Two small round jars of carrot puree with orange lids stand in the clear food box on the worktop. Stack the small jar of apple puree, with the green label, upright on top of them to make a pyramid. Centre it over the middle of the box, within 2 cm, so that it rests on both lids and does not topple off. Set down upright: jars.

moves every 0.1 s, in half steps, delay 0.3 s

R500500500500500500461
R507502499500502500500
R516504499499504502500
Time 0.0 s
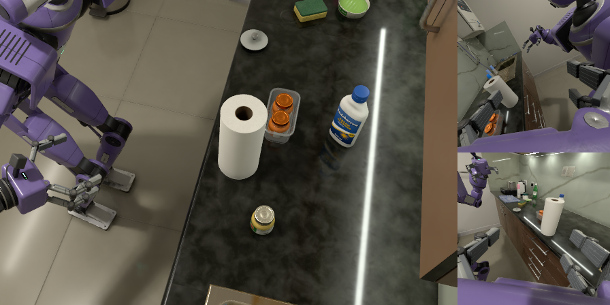C560 R427750386573527562561513422128e336796381 L466731521475526407407521531128e458792604

R533510497498510504500
R554518496496516507500
R574526496495520509500
R589530494493524510500
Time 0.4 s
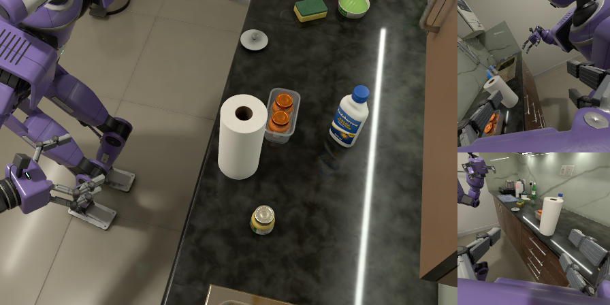C560 R431751386575529559558513420112e337795380 L466731521475526407407521531128e458792604

R596532494493528510500
R599534493493530510500
R599534493494530511500
R599534493494530512500
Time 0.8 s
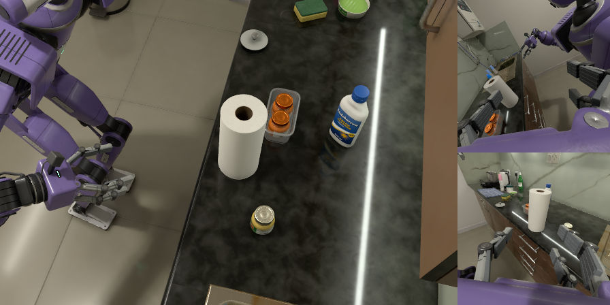C560 R450757385582537544543513411089e339791376 L466731521475526407407521531128e458792604

R599532493492530511500
R599532493493530510500e556440457
R599532493493528510500
R599534493493528510500
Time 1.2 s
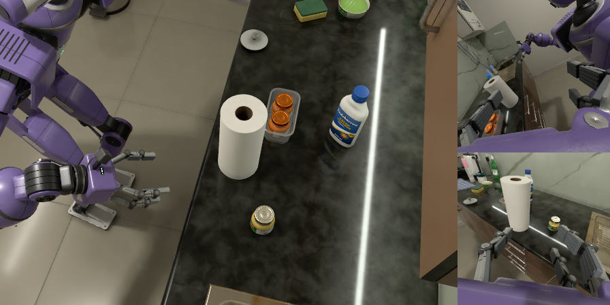C560 R472765383585546524522511403089e346779367 L466731521475526407407521531128e458792604

R596532494494528511500
R591530491494528511500e602460477
R590532488493528510500e614498489
R591536489493528510500e624528504
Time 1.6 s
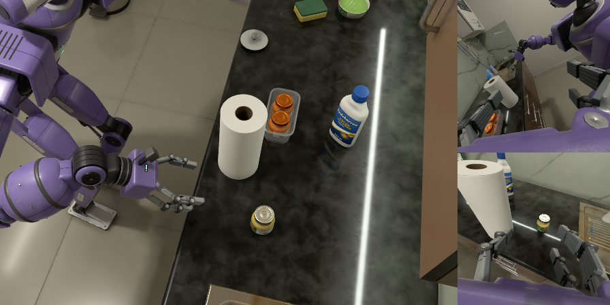C560 R493772382584554505501508400089e364764358 L466731521475526407407521531128e458792604

R586538491494526508500
R573540493495518506500
R555538495497512505500
R532526494
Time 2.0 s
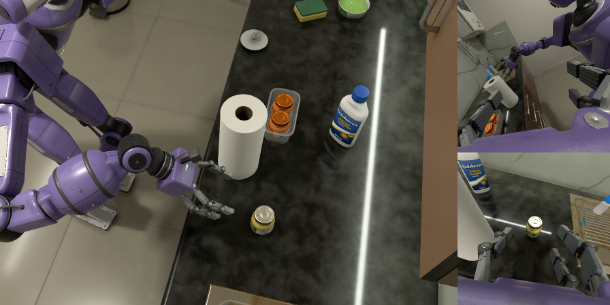C560 R512780380579560485480502402089e389768358 L466731521475526407407521531128e458792604

R515516497
R505506498500502500500
hold
hold
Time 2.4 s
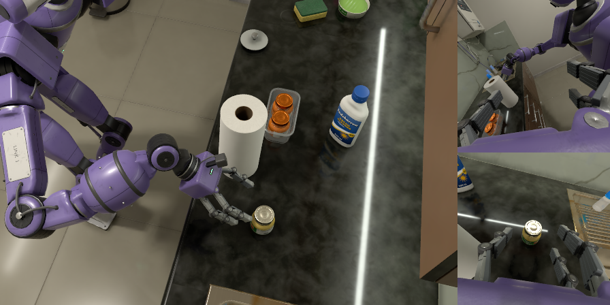C560 R521786379576562481475500403089e399773361 L466731521475526407407521531128e458792604

R504506500
R513514498
R522528496
R531538493
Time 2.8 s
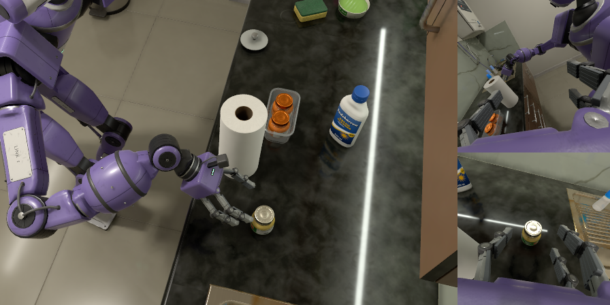C560 R521786379576562480475500403089e399774362 L466731521475526407407521531128e458792604

R536544492
R536544492
R529536492
R521528495498500499460
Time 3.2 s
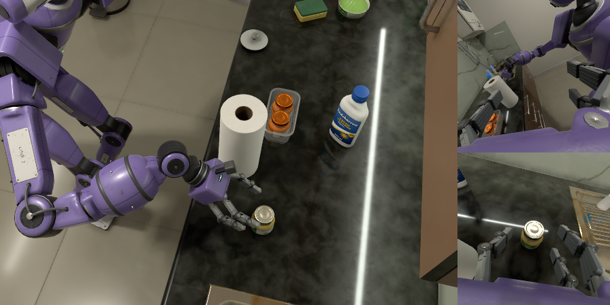C560 R528794377576562480475500403089e403778364 L466731521475526407407521531128e458792604

R515520497498500499460
R511516497500500500460
R507508499
hold
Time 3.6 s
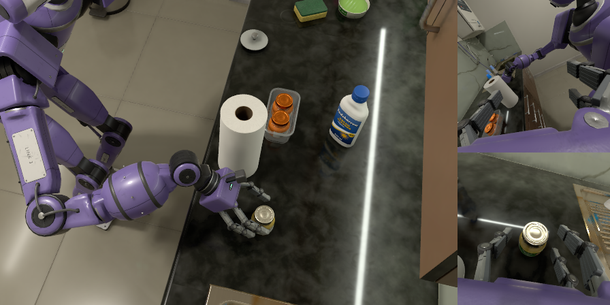C560 R533801376576562480475500403089e406782367 L466731521475526407407521531128e458792604

R500498500500500500465
hold
hold
hold
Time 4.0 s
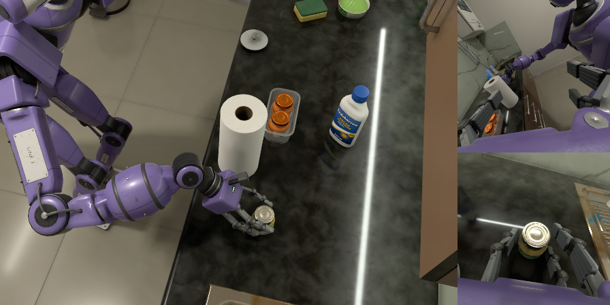C560 R534802376576562480475500403060e407782367 L466731521475526407407521531128e458792604

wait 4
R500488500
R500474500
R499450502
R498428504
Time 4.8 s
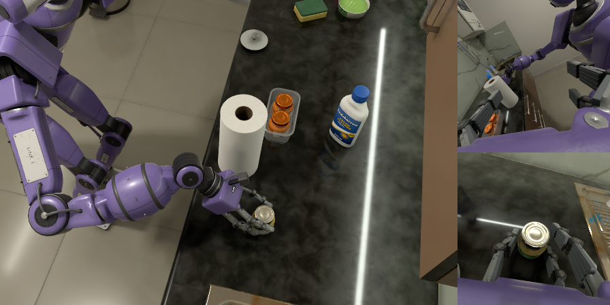C560 R534802376576562480475500403059e407782367 L466731521475526407407521531128e458792604

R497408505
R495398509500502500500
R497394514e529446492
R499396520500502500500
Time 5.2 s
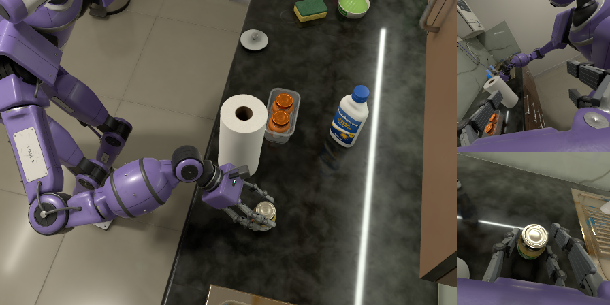C560 R534789376576561480475500403060e410775365 L466731521475526407407521531128e458792604

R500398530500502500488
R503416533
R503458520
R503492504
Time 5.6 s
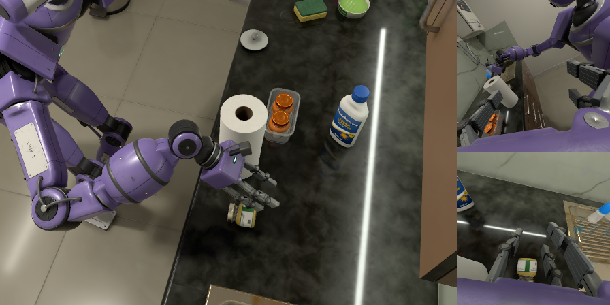C560 R533766380576561479473500404047e417764365 L466731521475526407407521531128e458792604

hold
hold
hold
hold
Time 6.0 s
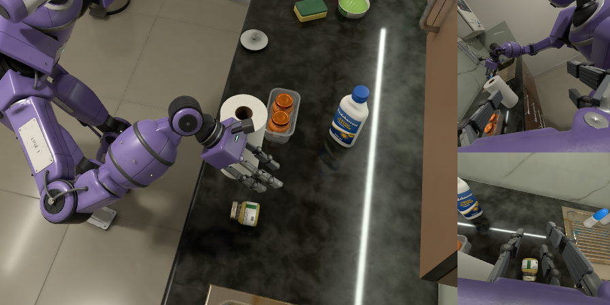C560 R533758383576562479473500404043e420762366 L466731521475526407407521531128e458792604

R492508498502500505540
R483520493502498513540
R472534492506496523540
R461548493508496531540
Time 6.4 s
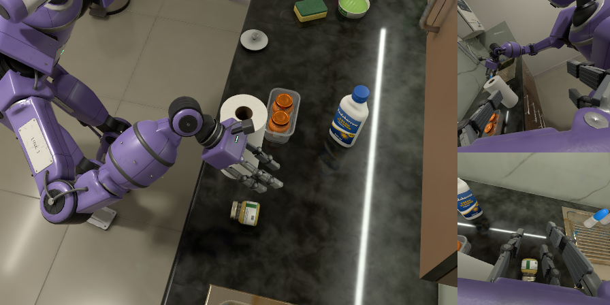C560 R533758383576562479473500404043e420762365 L466731521475526407407521531128e458792604

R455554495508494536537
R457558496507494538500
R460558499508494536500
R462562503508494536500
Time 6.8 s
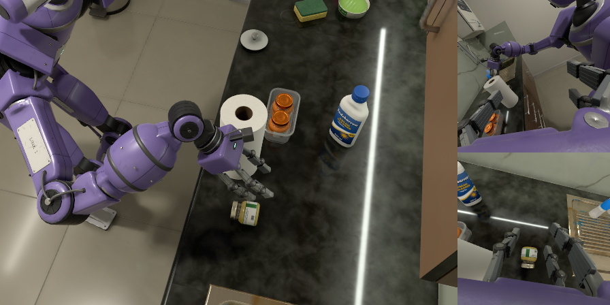C560 R526766382563576484476500403079e418760364 L466731521475526407407521531128e458792604

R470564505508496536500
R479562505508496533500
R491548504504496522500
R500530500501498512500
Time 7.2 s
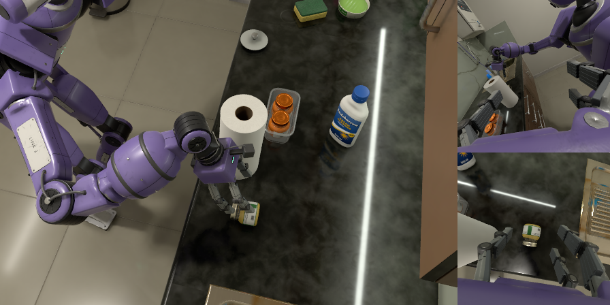C560 R517779382541591491480500402089e420760365 L466731521475526407407521531128e458792604

R501514498500500504500
hold
hold
hold
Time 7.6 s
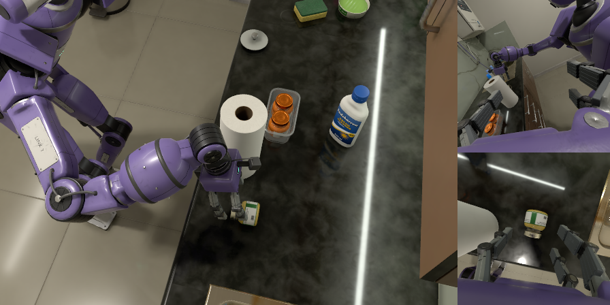C560 R516789382527596495482500402089e423761367 L466731521475526407407521531128e458792604

R503510499
R507524499
R513544498
R515556497
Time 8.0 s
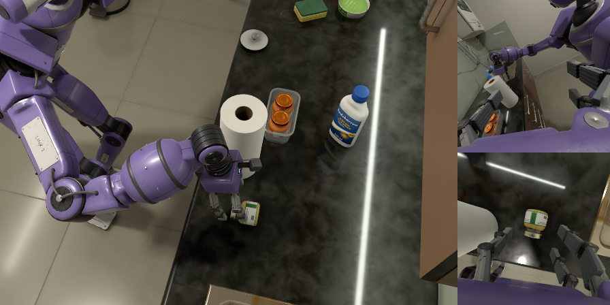C560 R516789382527596495482500402089e423762367 L466731521475526407407521531128e458792604

R515554497
R513544498500500500460
R508534497500500500460
R505524498501500498460
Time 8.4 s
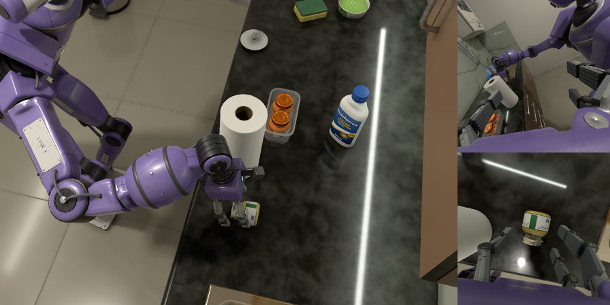C560 R519800382527596495482500402089e424766368 L466731521475526407407521531128e458792604

R503512499
R501504498500500500500
R500500500500500500466
hold
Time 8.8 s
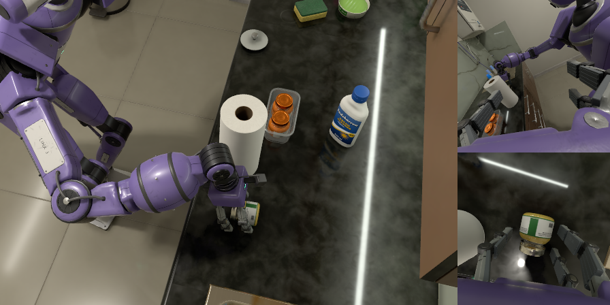C560 R520806381527596495482500402080e423769369 L466731521475526407407521531128e458792604

hold
hold
hold
hold
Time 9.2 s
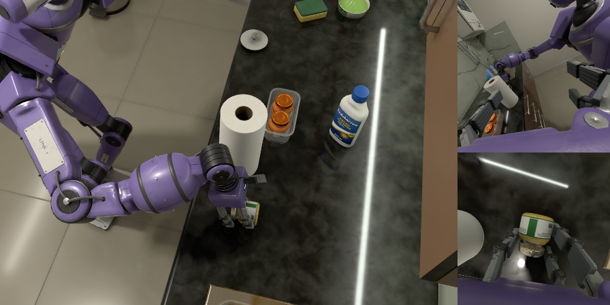C560 R520806381527596495482500402058e423769369 L466731521475526407407521531128e458792604

R503486499498496499500
R507472499496492500500
R516458499494486499500
R525450500493478496500
R534444500489472494500
R539444502487470495500
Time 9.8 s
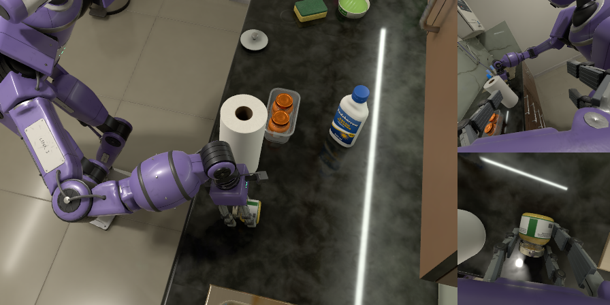C560 R522801381528596494488498401058e426766369 L466731521475526407407521531128e458792604

R545446505487468495500
R545448508487468495500
R546450511485468494500
R547450513485468494500
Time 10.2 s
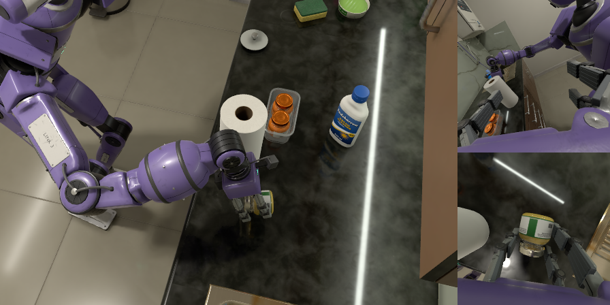C560 R531789382532594493511489401058e432759372 L466731521475526407407521531128e458792604

R547452518485468494500
R547454522485470494500
R547458527483470493500
R546458528483470493500
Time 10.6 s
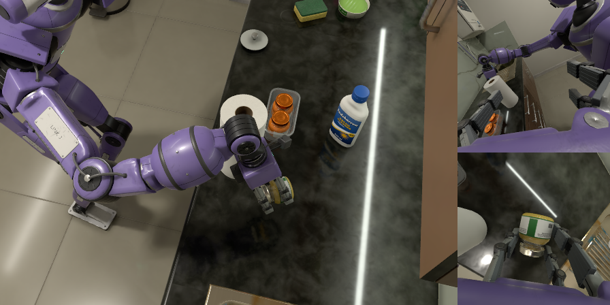C560 R541778384537592492534478409058e441752377 L466731521475526407407521531128e458792604

R542460531481470493500
R540462536481470493500
R538466540480470494500
R537468542480470494500
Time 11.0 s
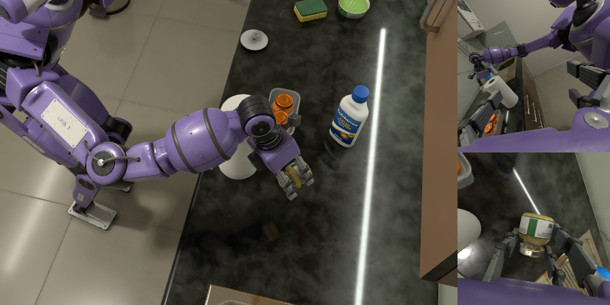C560 R551769391543590489553465423058e448746383 L466731521475526407407521531128e458792604

R533470544480470494500
R530472547479472493500e518490523
R526474550477472492500e518496523
R524478553479472493500
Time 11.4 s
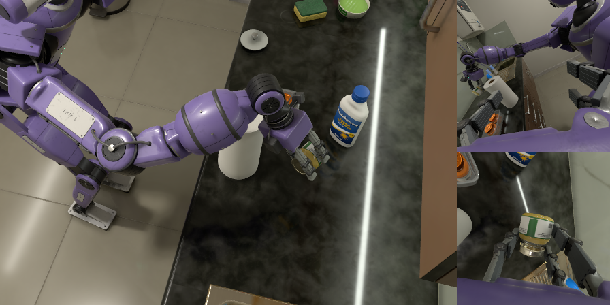C560 R559763400549586487567453443058e453741389 L466731521475526407407521531128e458792604

R520480553479472493500
R517484554477472492500
R513486557474474493500
R509488557474474493500
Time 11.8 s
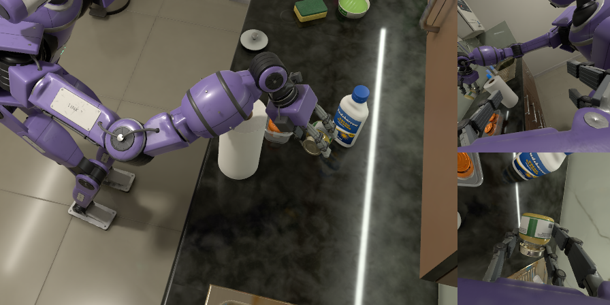C560 R565758411557581484574441468058e457740394 L466731521475526407407521531128e458792604

R506494557474474493500
R503498556474476493500
R501498555471476494500
R496500555471476494500
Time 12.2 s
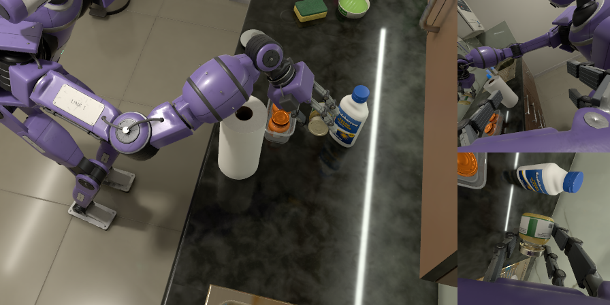C560 R567755424564574480575434496058e458739396 L466731521475526407407521531128e458792604

R495504554471478494500
R491508552469478495500
R489510551469478495500
R486514549469480495500
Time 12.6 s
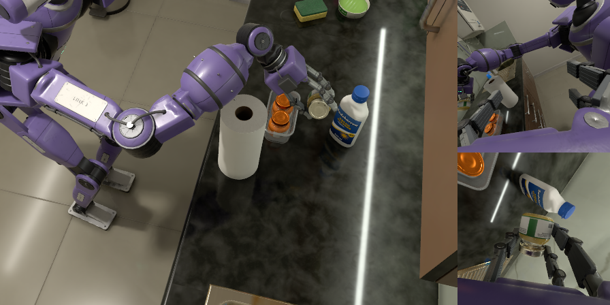C560 R566756435572566477570432523058e460739398 L466731521475526407407521531128e458792604

R483518545468482497500
R481520542466482496500
R480522539466482496500
R477524535465484498500
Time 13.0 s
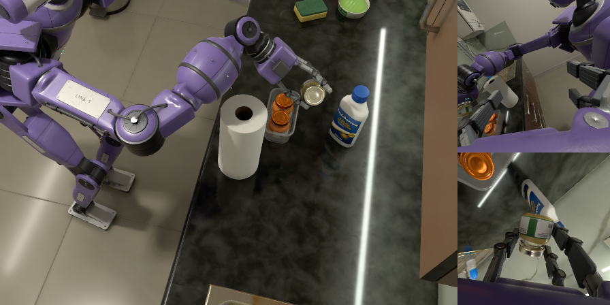C560 R564759446578557473562439550058e461739400 L466731521474526407407521531128e458792604

R477526531465484498500
R476530528465486498500
R475532523465486498500
R476534519464488499500
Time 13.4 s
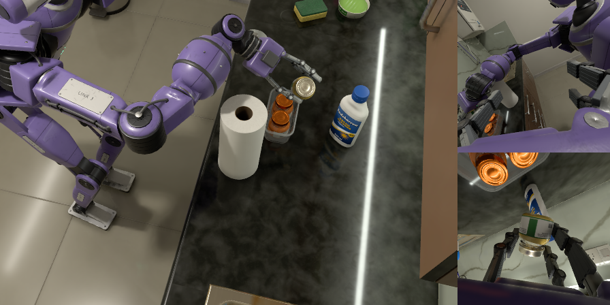C560 R559764454583547470552454572058e462739402 L466731521474526407407521531128e458792604

R478534511464488499500
R480532508464490499500e505478512
R485530503466492500500e507460517
R489524503470492502500e509462523
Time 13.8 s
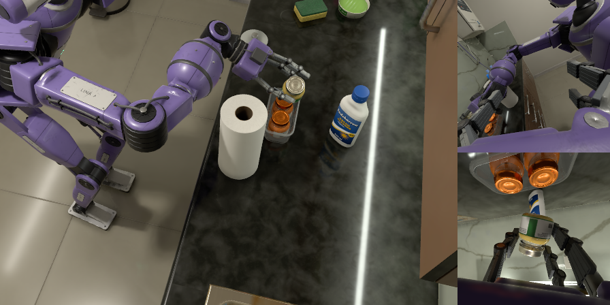C560 R554772458587537467544476587058e463740404 L466731521474526407407521531128e458792604

R493520501476494503500e505470516
R496512498484498501500e505476516
R499506497493500501500
hold
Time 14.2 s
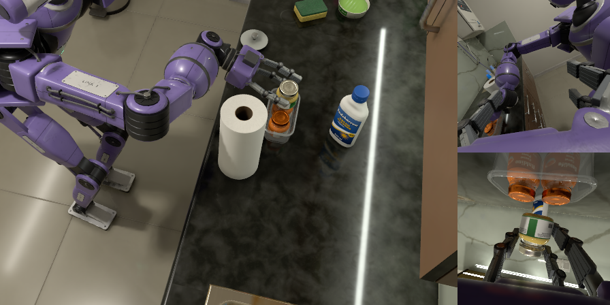C560 R551778459589529464538497592058e464732408 L466731521475526407407521531128e458792604

R500500500
hold
hold
R499506502e502494505
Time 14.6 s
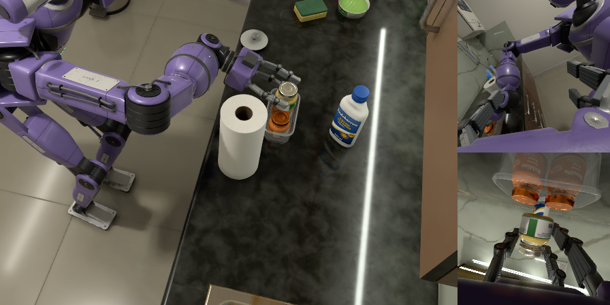C560 R551778459589528463538500592058e465731409 L466731521475526407407521531128e458792604

R499514502e503490508
R500522500e503490511
R500526500e504502509
R500520500e504502509
R500516500500500500528e503492508
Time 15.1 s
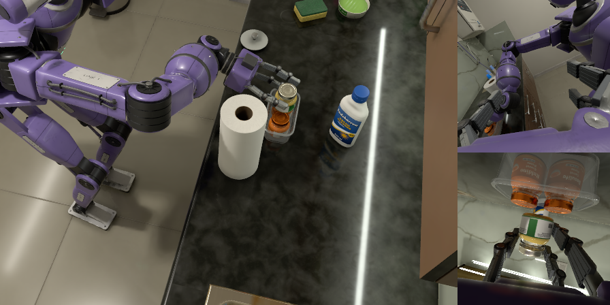C560 R551782459589528463538500592058e465729411 L466731521475526407407521531128e458792604

R499506502
hold
hold
hold
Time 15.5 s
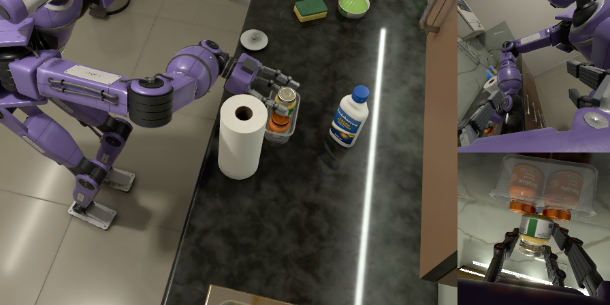C560 R551784459589527463538500592061e466729413 L466731521475526407407521531128e458792604

R500500500
hold
hold
R494496503500500500504
R484488505
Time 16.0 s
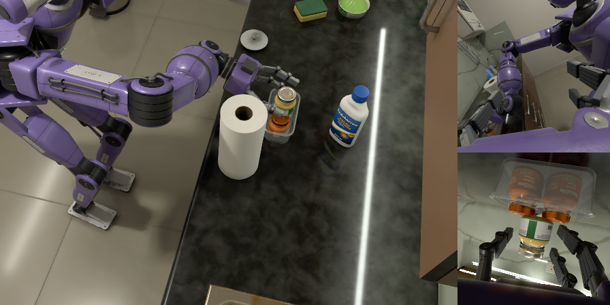C560 R551785459589527463538500592087e466729413 L466731521475526407407521531128e458792604

R469478511
R457472518
R444464525e496448516 Le501500498
R436458528e494424529
